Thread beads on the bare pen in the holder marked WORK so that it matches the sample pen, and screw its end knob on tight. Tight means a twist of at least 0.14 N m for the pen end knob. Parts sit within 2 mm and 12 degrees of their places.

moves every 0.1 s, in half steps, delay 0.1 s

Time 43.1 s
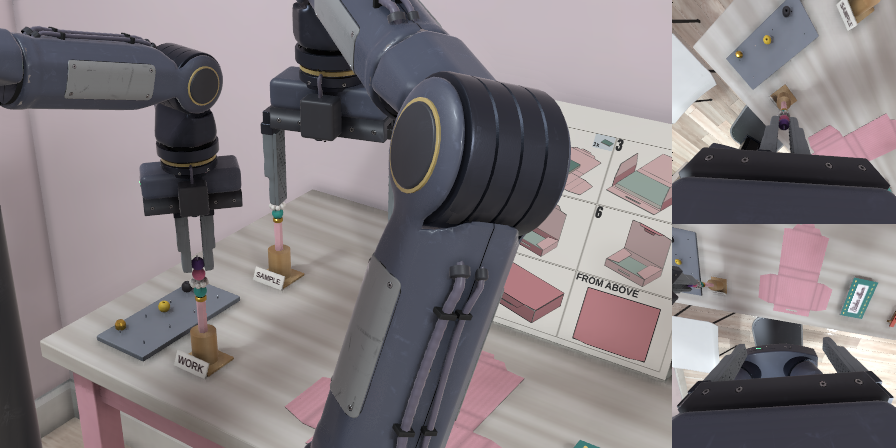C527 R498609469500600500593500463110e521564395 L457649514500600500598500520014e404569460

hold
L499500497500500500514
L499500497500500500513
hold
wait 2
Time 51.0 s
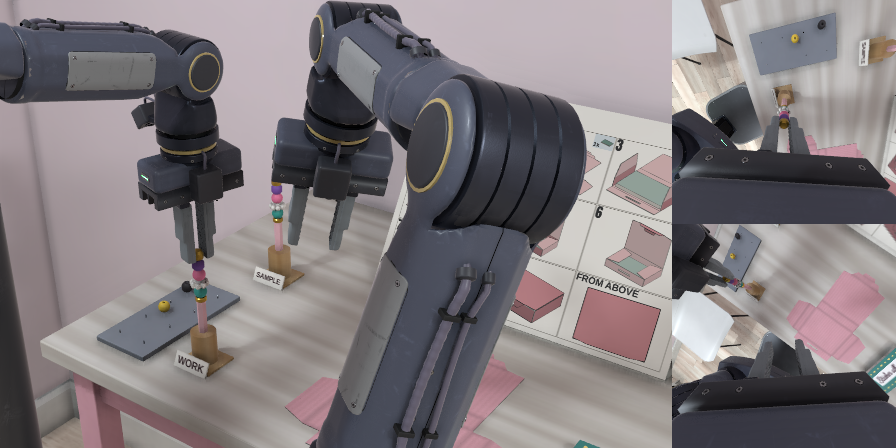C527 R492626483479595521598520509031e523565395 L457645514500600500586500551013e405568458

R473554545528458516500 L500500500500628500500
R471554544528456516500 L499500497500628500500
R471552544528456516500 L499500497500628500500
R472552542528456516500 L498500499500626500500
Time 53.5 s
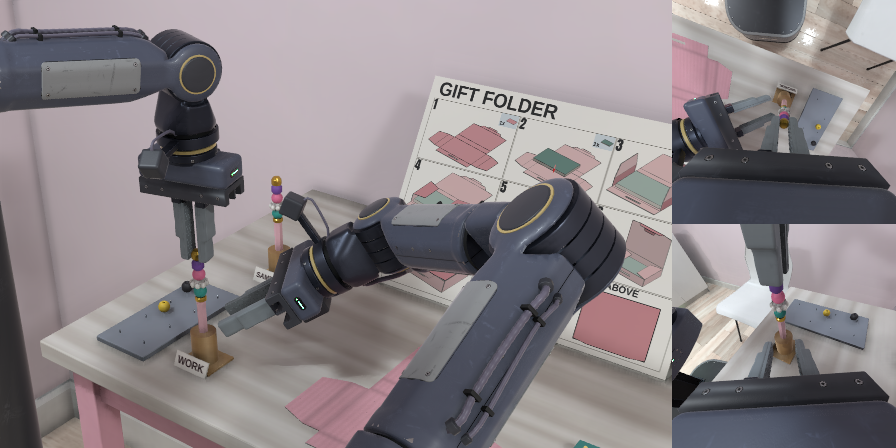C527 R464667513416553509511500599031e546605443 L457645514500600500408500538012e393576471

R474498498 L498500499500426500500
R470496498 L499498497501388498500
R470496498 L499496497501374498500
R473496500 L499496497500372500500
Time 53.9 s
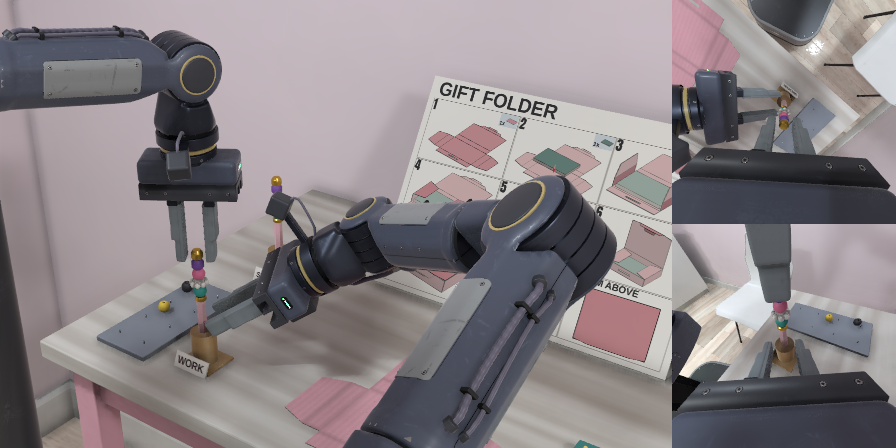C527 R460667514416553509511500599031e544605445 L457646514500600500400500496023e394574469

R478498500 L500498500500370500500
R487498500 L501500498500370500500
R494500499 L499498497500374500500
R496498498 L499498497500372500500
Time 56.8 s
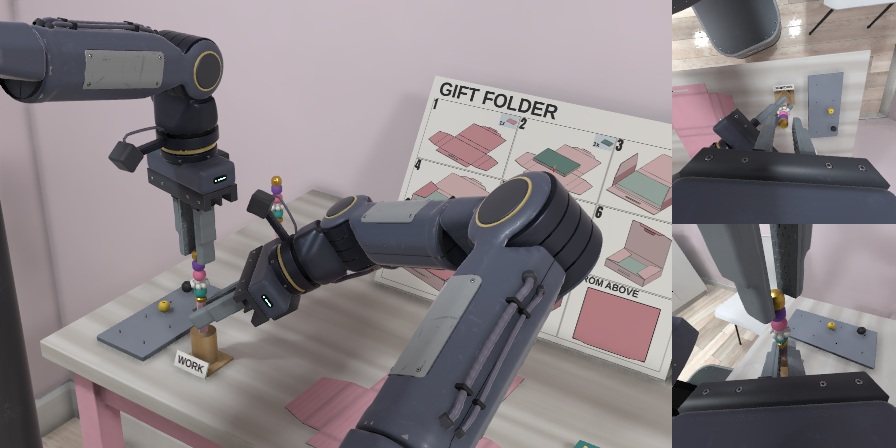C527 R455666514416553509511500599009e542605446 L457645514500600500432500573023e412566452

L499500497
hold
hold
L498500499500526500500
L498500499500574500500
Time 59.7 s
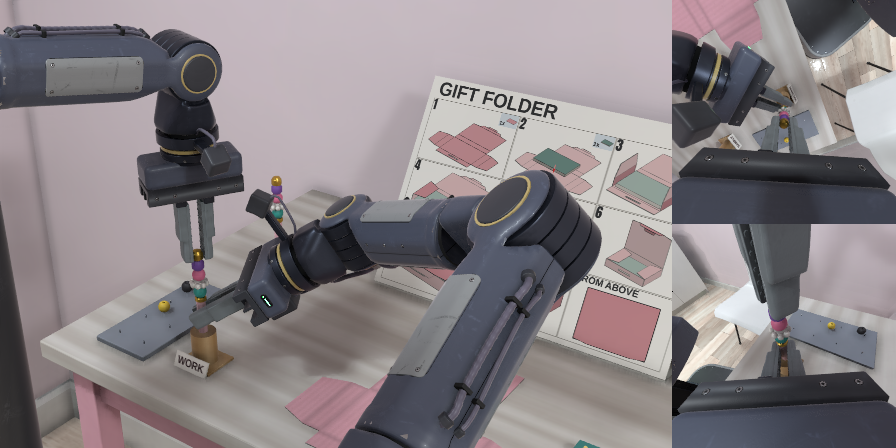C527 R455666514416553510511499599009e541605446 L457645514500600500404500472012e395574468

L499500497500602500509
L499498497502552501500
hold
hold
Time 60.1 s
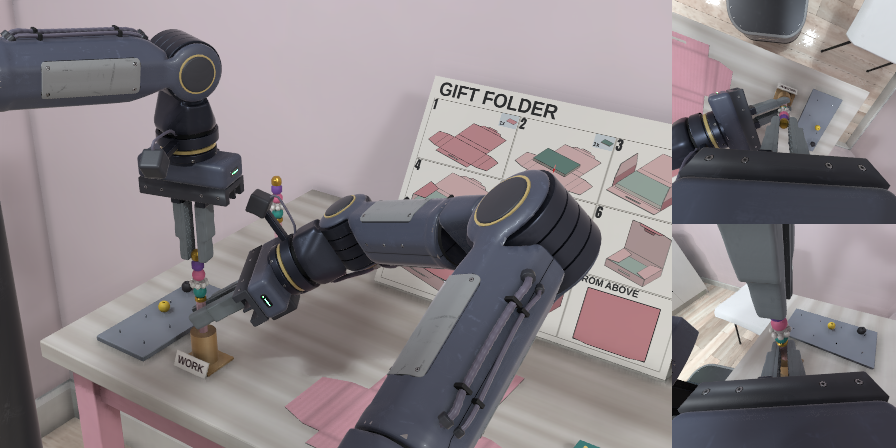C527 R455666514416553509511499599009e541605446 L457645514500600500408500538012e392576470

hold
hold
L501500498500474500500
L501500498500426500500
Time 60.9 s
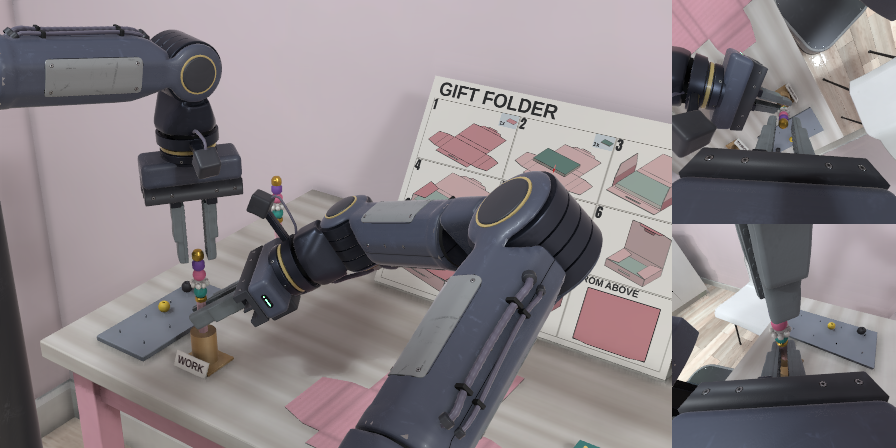C527 R455666514416553509511500599009e542605446 L457645514500600500407500462021e395574468

L501498498500374500500
L499498497500374500500
L499498497500372500500
L499500497500372500500
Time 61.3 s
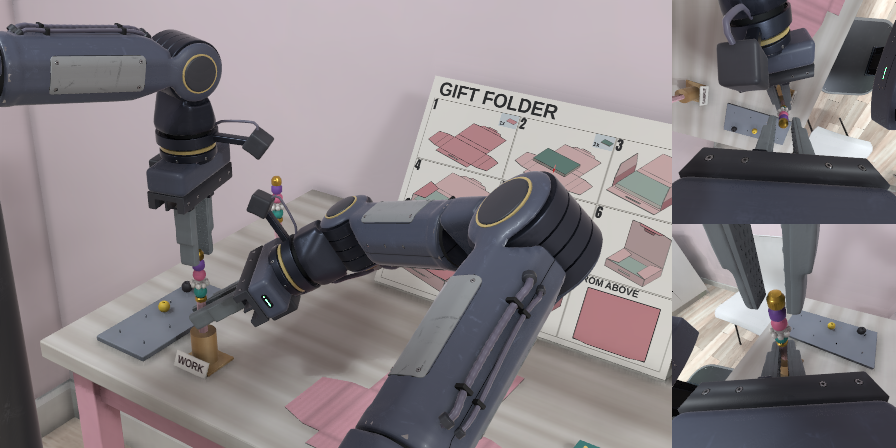C527 R455666514416553509511500599009e542605446 L457645513500600500471500404021e397572465

L501500498500372500500
L500498500500370500500
L498498499500372500500
L499498497500372500500
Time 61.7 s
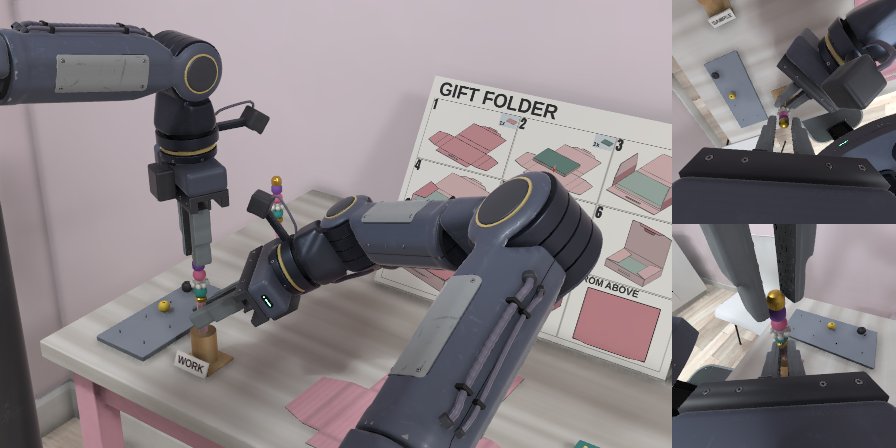C527 R455666514416553509511500599009e542605446 L457645514500600500557500418021e400570462

L499498497500372500500
L501498498500372500500
L500498500500372500500
L501500498500374500500
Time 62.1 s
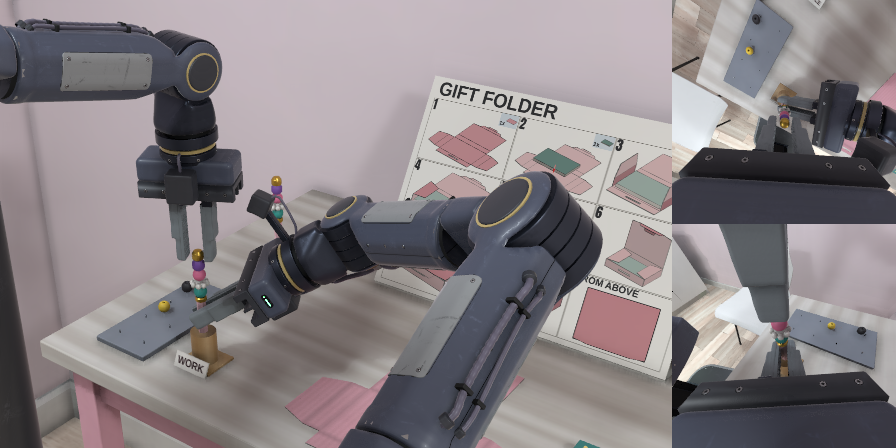C527 R455666514416553509511500599009e542605446 L457645514500600500600500495021e403568459

L499500497500374500500e512498495
L499500497500372500500
L498498499500372500500
L501498498500374500500
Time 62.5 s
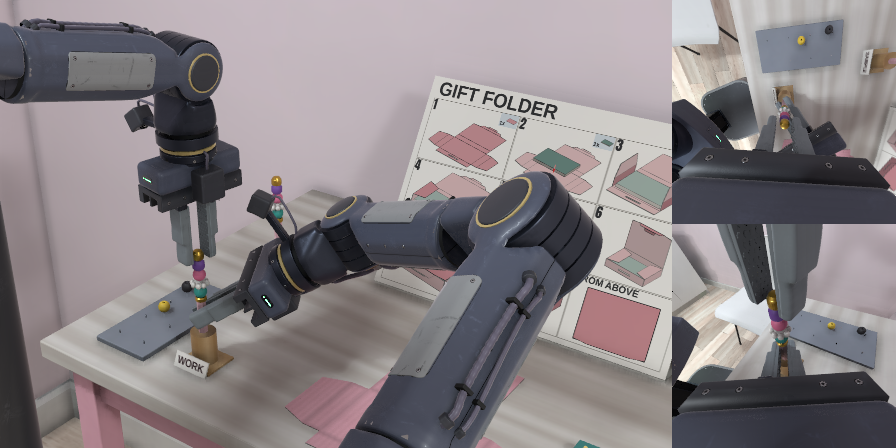C527 R455666514416553509511500599009e542605446 L457645514500600500566500575021e405568458

L499498497500372500500
L498498499500370500500
L499498497500374500500
L499500497500372500500
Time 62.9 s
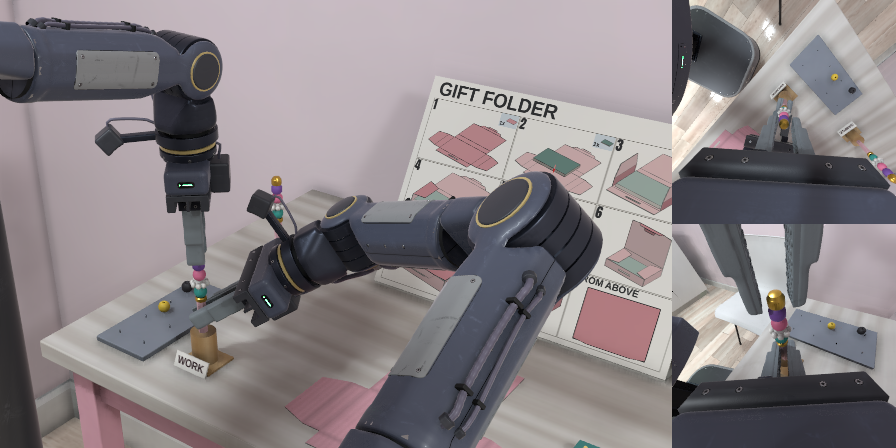C527 R455666514416553509511500599009e542605446 L457645514500600500483500599021e409567455

L499500497500398500500
L498498499502448501500
L500498500502484501500
hold
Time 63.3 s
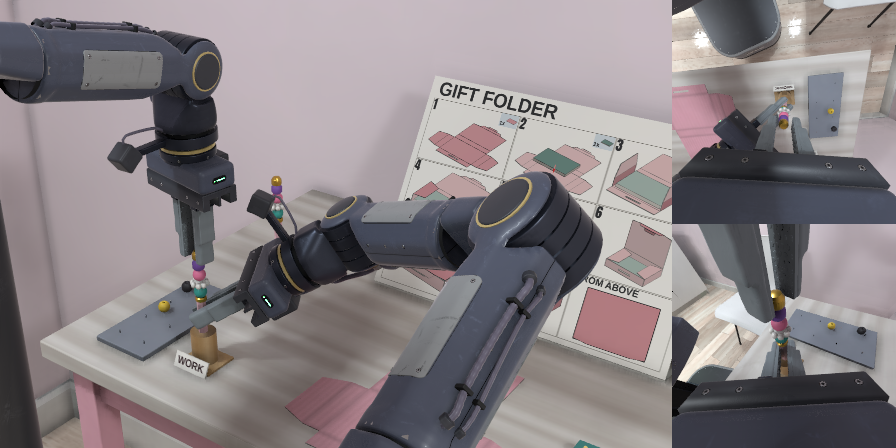C527 R455666514416553509511500599009e542605446 L457645514500600500432500574021e412566452

hold
L499498497500502500488
hold
hold
hold
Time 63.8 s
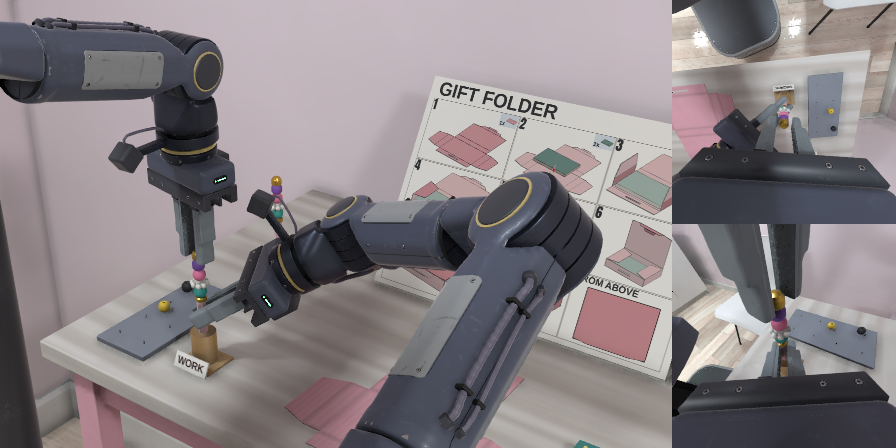C527 R455666514416553509511500599009e542605446 L457645514500600500432500574021e412566452

hold
hold
L498500499500526500500
L498500499500574500500
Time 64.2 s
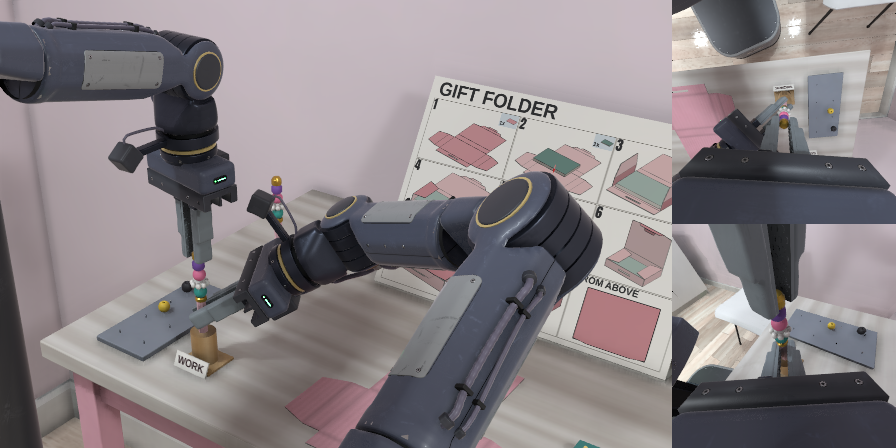C527 R455666514416553509511500599009e542605446 L457645514500600500432500574013e412566452

L498500499500610500500
L500500500500626500500
L500500500500628500500
L500500500500628500500
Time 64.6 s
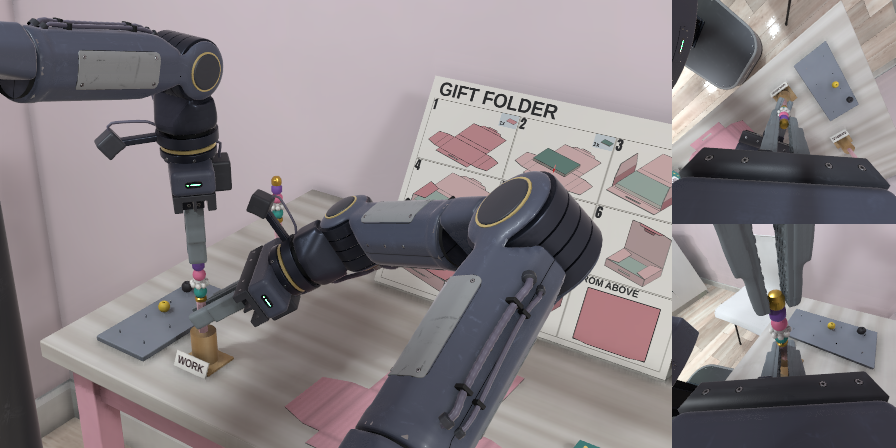C527 R455666514416553510511500599009e542605446 L457645514500600500491500600013e409567455

L500500500500626500500
L501500498500628500500
L501500498500630500500
L501500498500626500500
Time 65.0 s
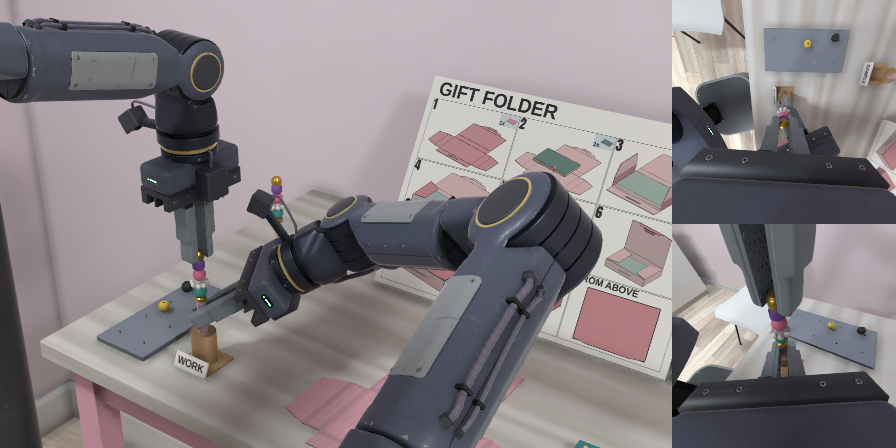C527 R455666514415553509511500599009e542605446 L457645514500600500573500568013e406568458

L501500498498628499500
L501500498498626499500
L501500498501626498500
L502500496501628498500
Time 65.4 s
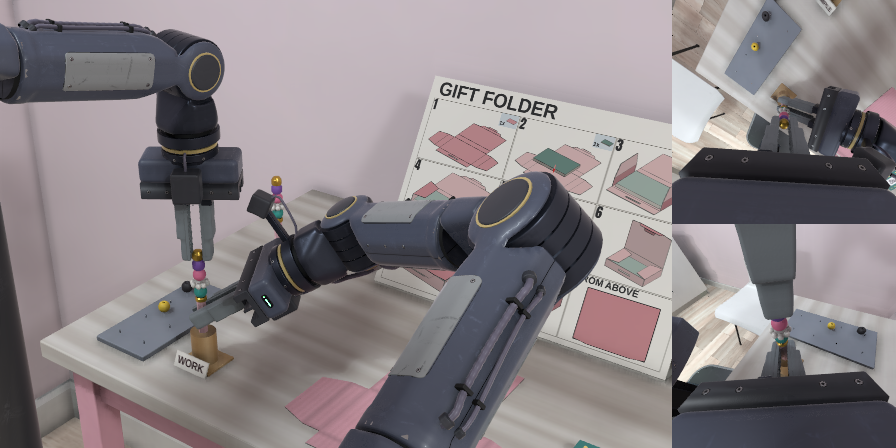C527 R455666514415553509511500599009e542605446 L457645514500600500599500485013e403569460

L500500496500628500500
L500500496500628500500
L499500497500626500500
L499500497500628500500
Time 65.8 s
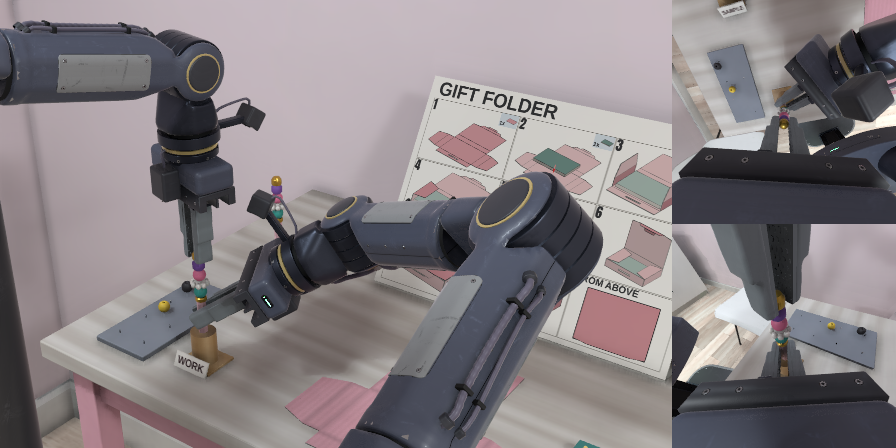C527 R455666514415553510511499599009e542605446 L457645514500600500550500413013e400570463

L499500497500628500500
L499500497500628500500
L499500497500628500500
L499500497500628500500
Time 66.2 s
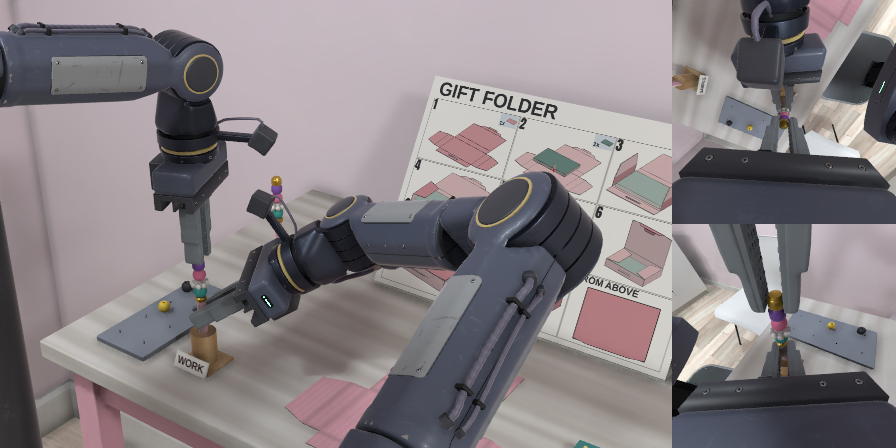C527 R455666514416553510511499599009e542605446 L457645514500600500463500407013e397572465

L499500497500628500500
L499500497501628498500
L499500497501628498500
L498500499500628500500
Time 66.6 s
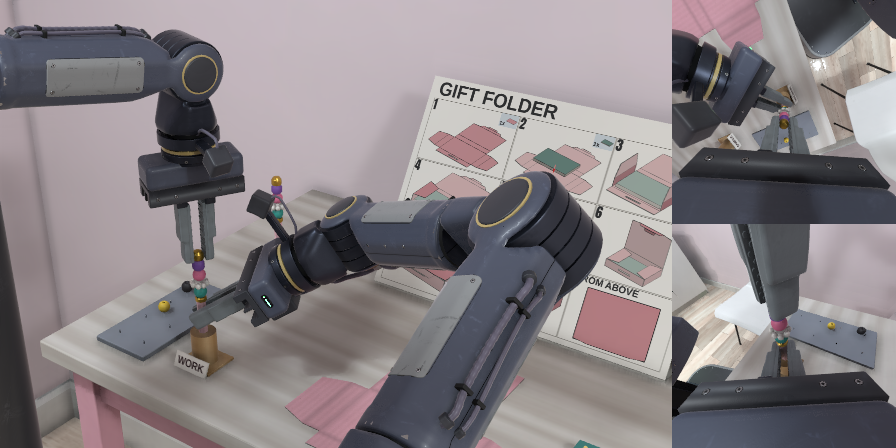C527 R455666514416553510511499599009e542605446 L457645513500600500404500471013e394574468

L498500499500602500515
L498500499500552500508
L499500497500516500500
hold
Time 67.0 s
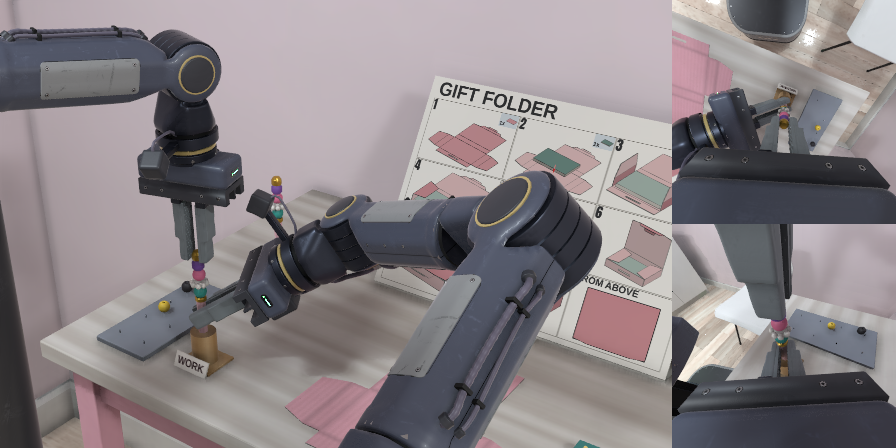C527 R455666514416553509511500599009e542605446 L457645514500600500407500538013e392576470

hold
hold
L501498498500474500500
L501498498500426500500
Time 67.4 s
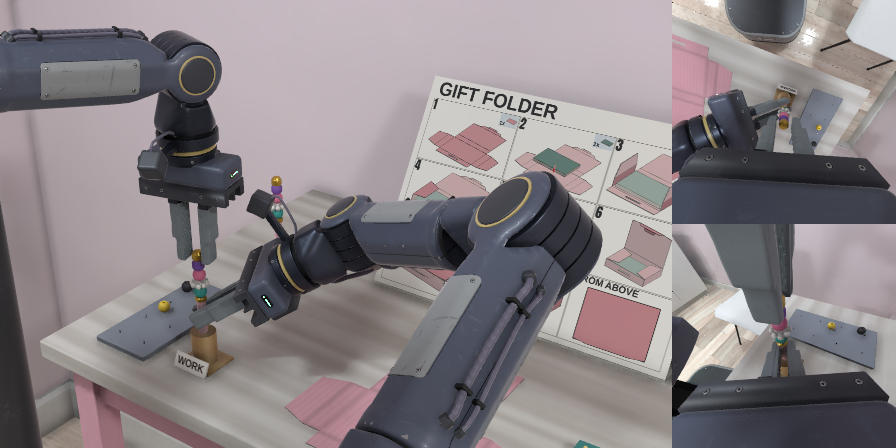C527 R455666514416553509511500599009e542605446 L457646513500600500408500539021e392576471

L501498498500388500500
L499498497500372500500
L501498498500372500500
L501498498500374500500
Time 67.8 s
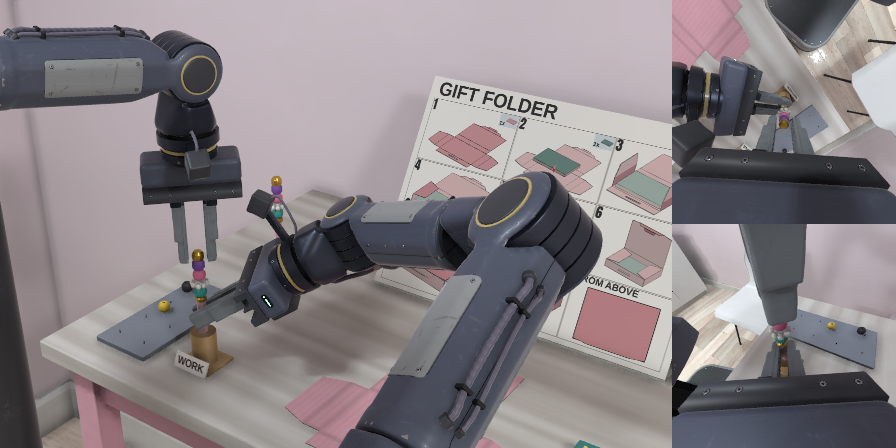C527 R455666514416553509511500599009e542605446 L457646513500600500404500473021e394574468

L501498498500374500500
L499498497502374501500
L499498497500370500500
L500498500500372500500
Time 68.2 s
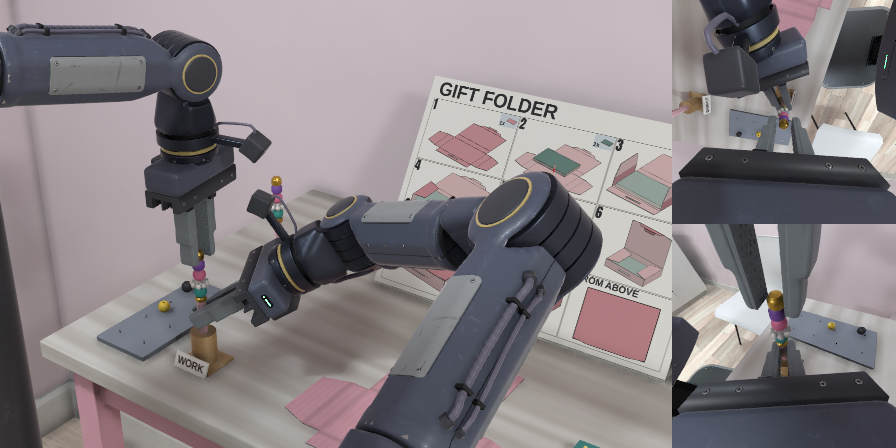C527 R455666514416553509511500599009e542605446 L457645513500600500461500408021e397572465

L500498500500374500500
L500500500500374500500
L499500497500374500500
L498498499500372500500
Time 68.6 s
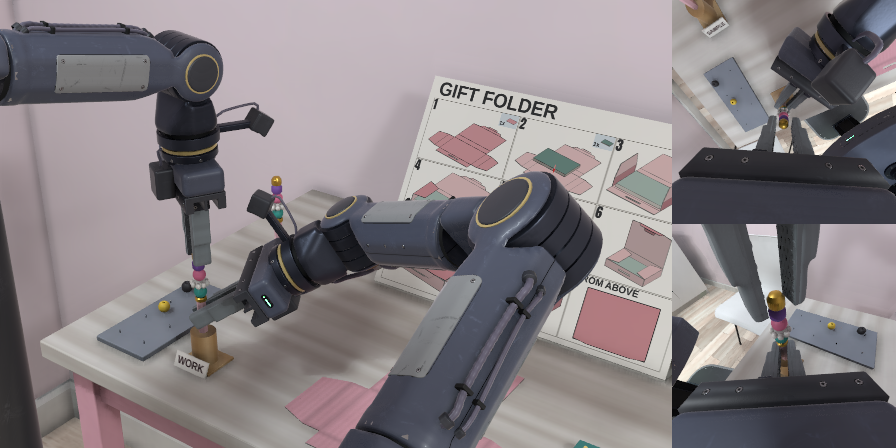C527 R455666514416553509511500599009e542605446 L458645514500600500548500412021e400570462

L499498497500374500500
L498498499500372500500
L499498497500372500500
L499498497500374500500
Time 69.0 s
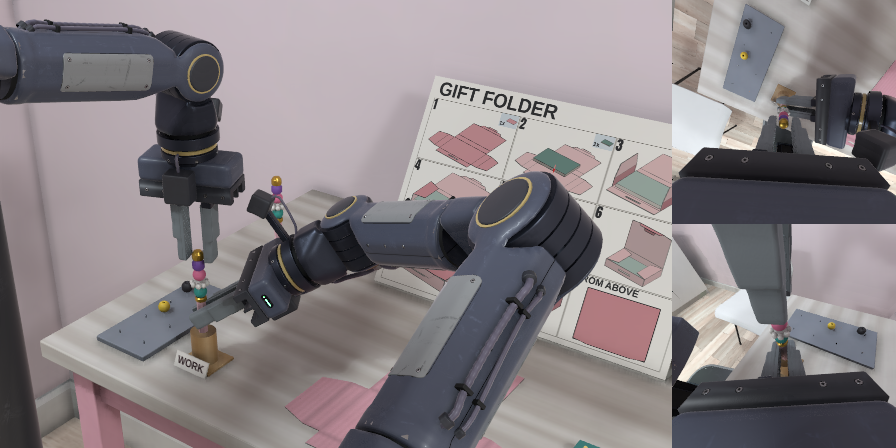C527 R455666514416553509511500599009e542605446 L457645514500600500599500484021e403569460

L501500498500372500500e512498495
L498500499500372500500
L498498499500372500500
L499498497500372500500
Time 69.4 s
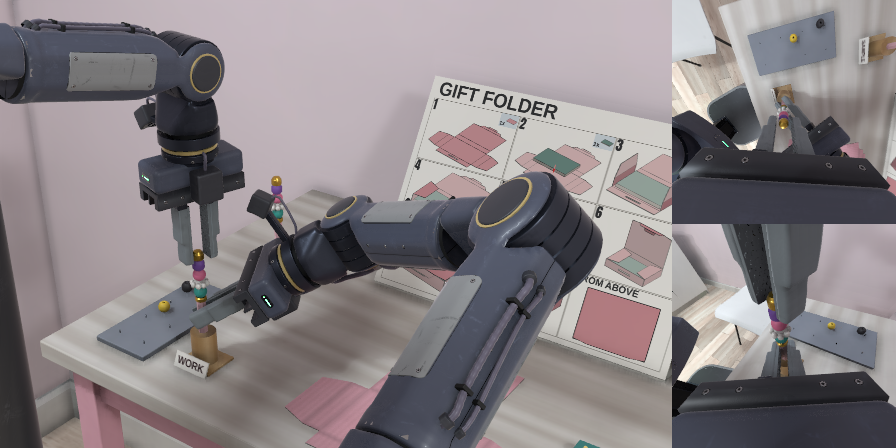C527 R455666514416553509511500599009e542605446 L457645514500600500575500567021e405568458

L501500498500370500500
L499500497500374500500
L499498497502372501500
L499498497502372501500
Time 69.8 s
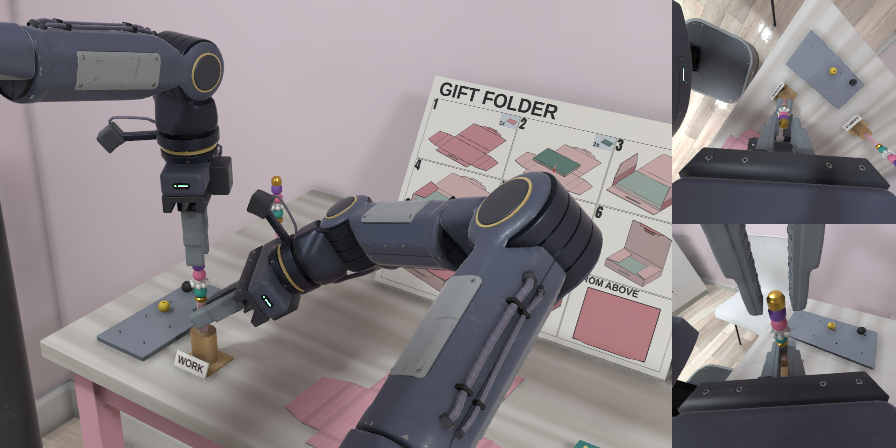C527 R455666514416553509511500599009e542605446 L457645514500600499494501600021e409567455

L501498498500400500500
L501498498500448500500
hold
hold
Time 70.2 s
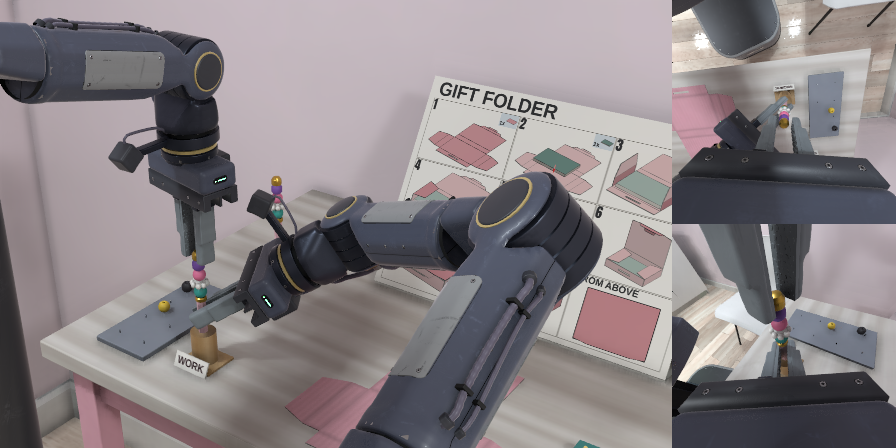C527 R455666514416553509511500599009e542605446 L457645514500600500432500574021e412566453

L498500499
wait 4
L498500499501500498488
hold
hold
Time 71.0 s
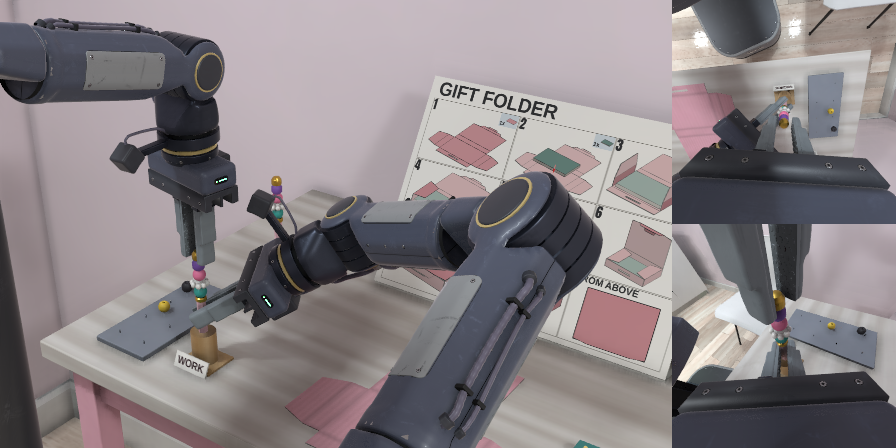C527 R455666514416553509511500599009e542605446 L457646514500600500432500574021e412566453

L499498497
hold
hold
L499498497500526500500
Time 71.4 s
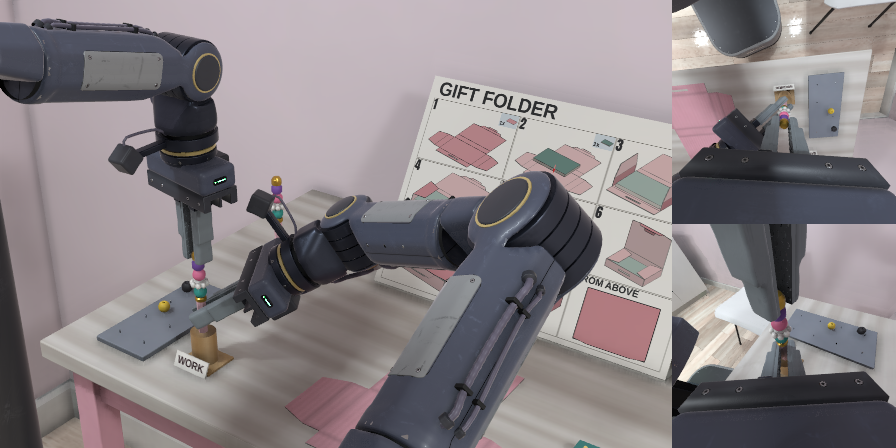C527 R455666514416553509511500599009e542605446 L457646514500600500432500573013e412566453

L499498497500574500500
L499498497500612500500
L499498497500626500500
L499498497500628500500
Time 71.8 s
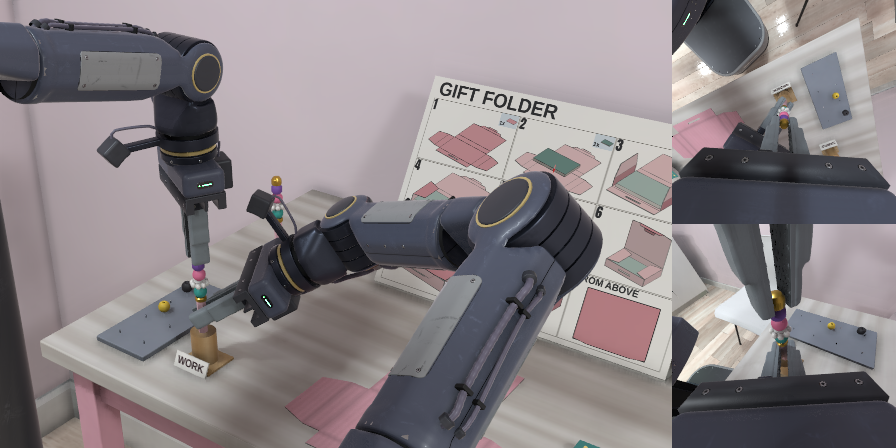C527 R455666514416553510511499599009e542605446 L457646514500600500470500595013e410566454

L499498497500628500500
L499498497500628500500
L500498496500628500500
L500498496500628500500
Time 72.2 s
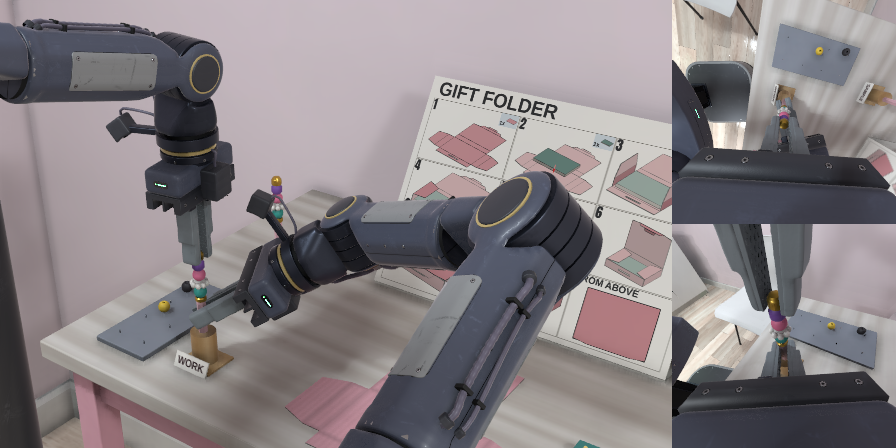C527 R455666514416553510511499599009e542605446 L457646514500600500556500583012e406567457

L497498496500628500500
L497498496500626500500
L497498496500628500500
L499498497500626500500
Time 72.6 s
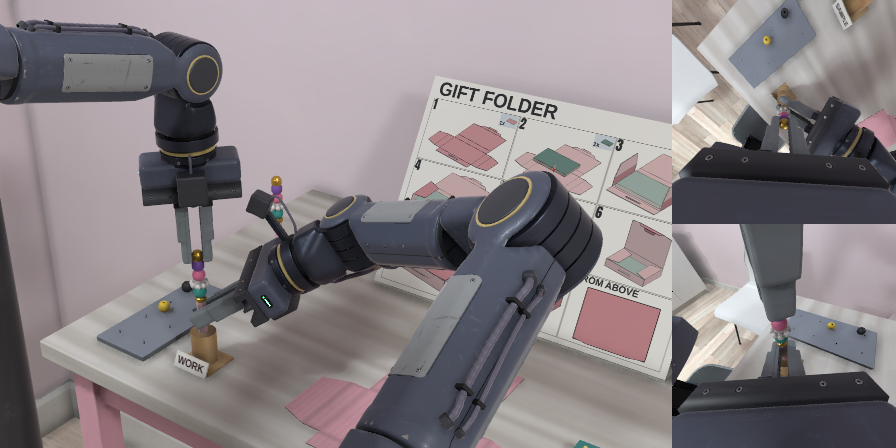C527 R455666514416553510511499599009e542605446 L457646513500600500600500507012e403568459

L499498497500628500500
L499498497500626500500
L497498496500626500500
L496498498500628500500
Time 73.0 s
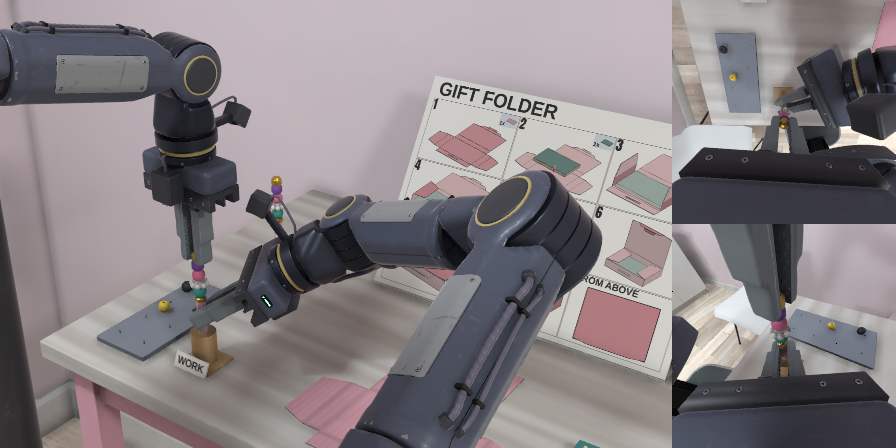C527 R455666514416553510511499599009e542605446 L457646513500600500568500427012e400570462

L496498498499628502500
L498498499499628502500
L498498499500626500500
L498498499500628500500
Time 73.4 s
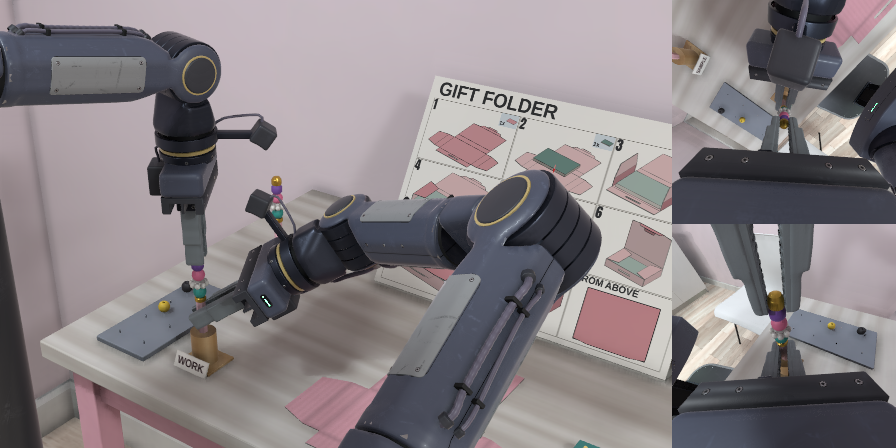C527 R455666514416553510511499599009e541605446 L457646514500600500485500401012e397571465

L498498499502628501500
L498498499502628501500
L498498499500628500500
L498498499500630500500
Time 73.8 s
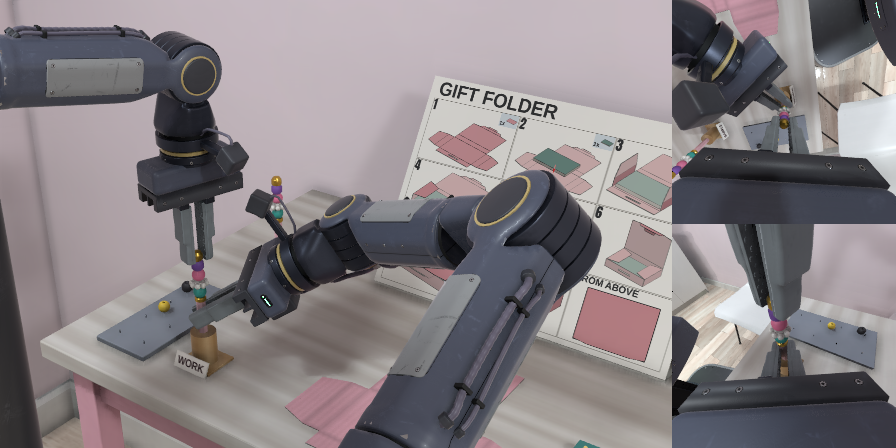C527 R455666514416553510511499599009e541605446 L457646514500600500413500450012e395573467

L501498498500628500500
L501498498500602500514
L501498498500554500509
hold
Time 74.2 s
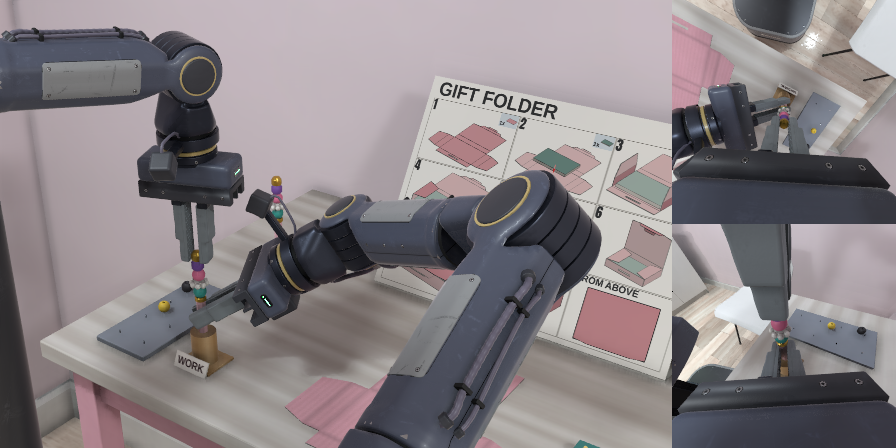C527 R455666514416553509511500599009e542605446 L457646514500600500405500533012e393576471

hold
hold
hold
hold
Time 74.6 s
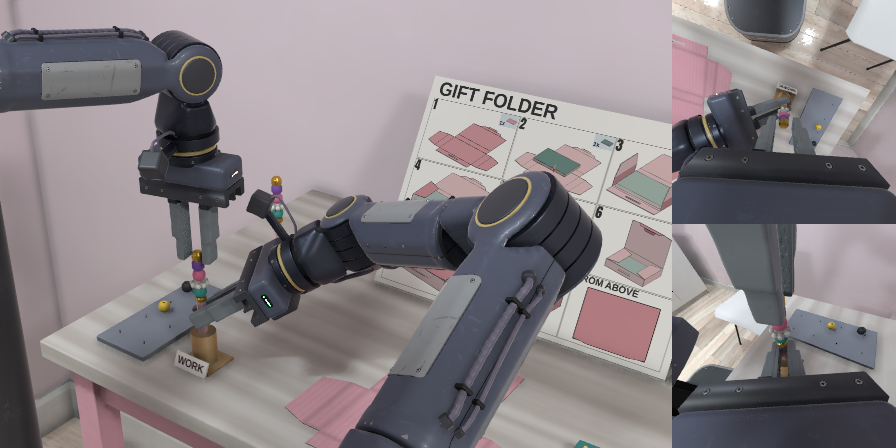C527 R455666514416553509511500599009e542605446 L457646514500600500408500539021e393576471

hold
L498500499500474500500
L498498499500426500500
L499498497501388498500
L500498496501376498500
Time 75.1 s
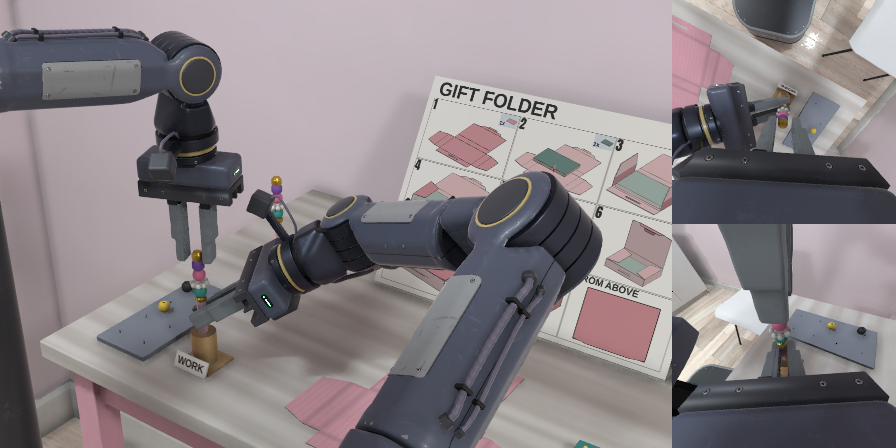C527 R455666514416553509511500599009e542605446 L457646514500600500401500517021e393575470

L499498497500374500500
L499498497500372500500
L499498497500372500500
L499498497500374500500
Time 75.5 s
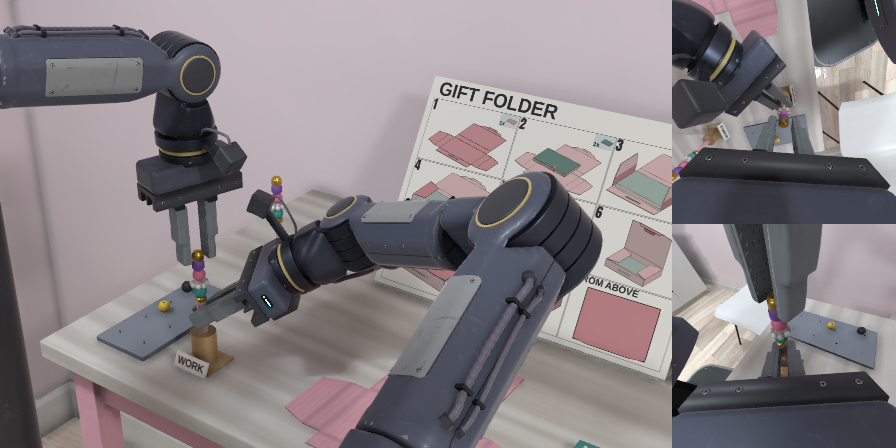C527 R455666514416553509511500599009e542605446 L457646514500600500425500433021e396573466

L499498497500372500500
L499498497500372500500
L499498497500374500500
L501498498500372500500
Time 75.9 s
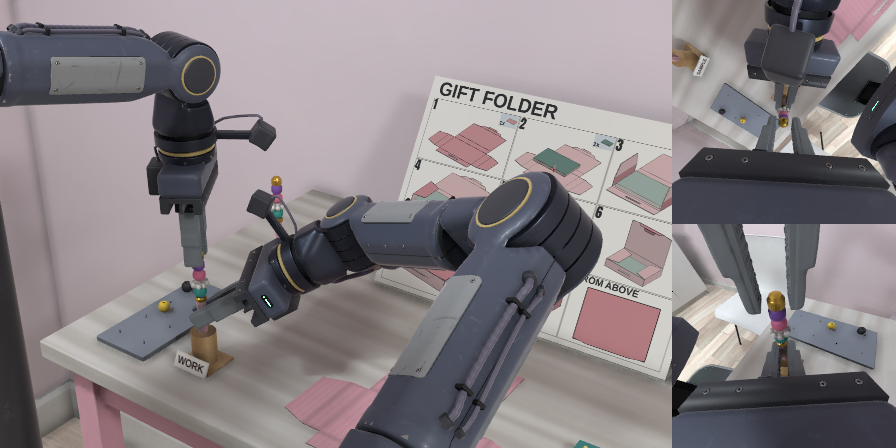C527 R455666514416553509511500599009e542605446 L457646513500600500505500400021e398571463

L501500498500372500500
L501500498500370500500
L499498497500372500500
L501498498500372500500
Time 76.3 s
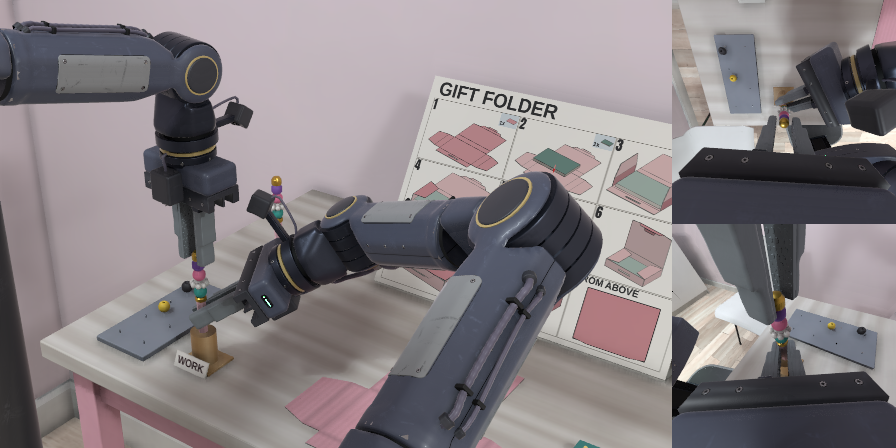C527 R455666514416553509511500599009e542605446 L457646513500600500581500441021e401569461

L501498498500374500500
L500500500500372500500
L498498499501372498500
L499498497501374498500
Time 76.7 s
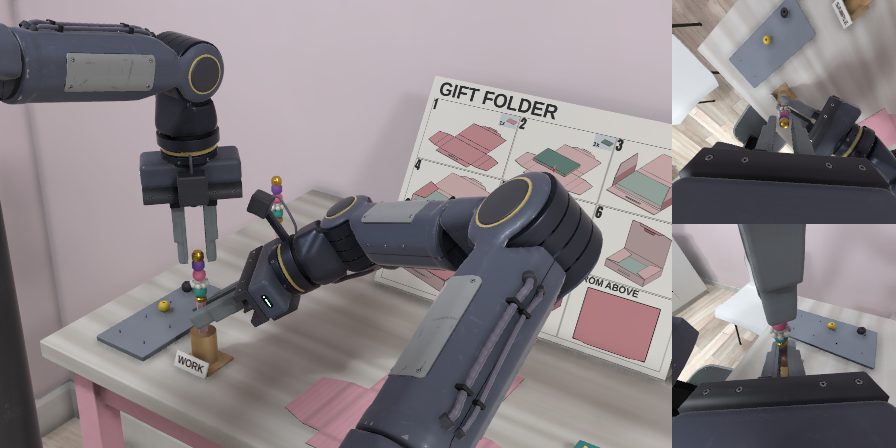C527 R455666514415553509511500599009e542605446 L457646513500600500596500528021e405568458

L499498497500374500500e513498493
L499500497500372500500
L498500499500372500500
L499498497500370500500
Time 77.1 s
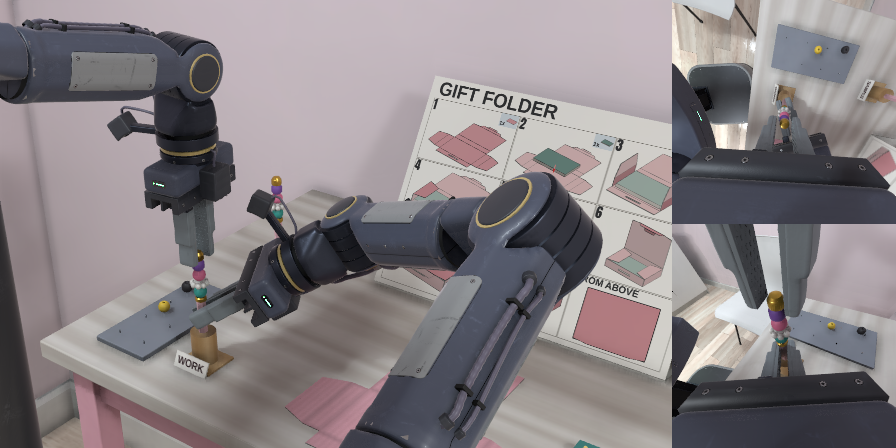C527 R455666514415553509511500599009e542605446 L457646514500600500539500592021e407567456

L501498498500374500500
L501498498500374500500
L498498499500400500500
L498498499500446500500
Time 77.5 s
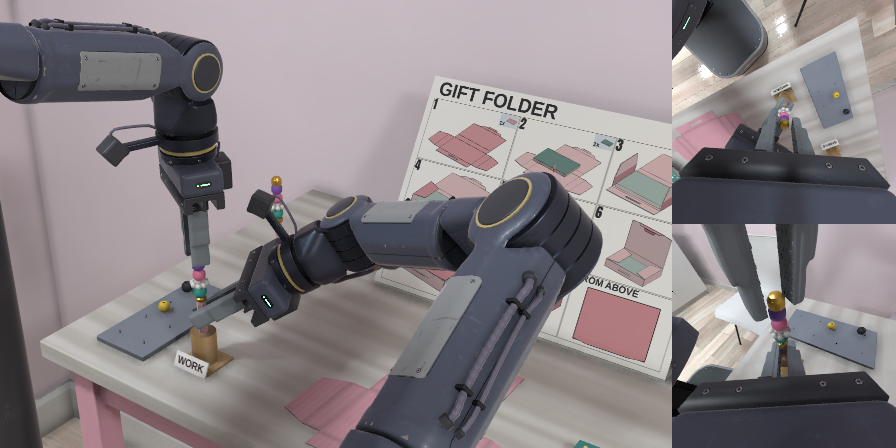C527 R455666514415553509511500599009e542605446 L457646513500600500452500588021e411566453

L499500497500484500500
hold
hold
L498498499500502500492
